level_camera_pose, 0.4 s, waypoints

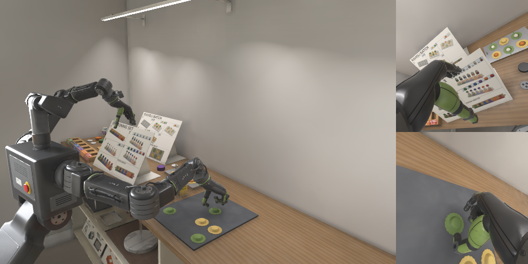R 93 608 1080, 1 100 0, 97 -1 24, 36, tips 15 12 111, 15 82 113, 6 44 74, -10 40 66, -21 39 60. L -367 327 1380, 0 100 0, -60 0 -80, 96, tips 15 12 123, 21 -106 124, 4 -106 125, -13 -107 122, -28 -104 102. Base. Camera 645, 1 25 97, 100 -3 0
R523652520501600500597499524036t500500500i500500500m500500500r500500500l500500500 L408582595500600500440500420096t500500500i500500500m500500500r500500500l500500500 B500500500

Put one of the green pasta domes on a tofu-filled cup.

R523653520501600500597499524036t500501500
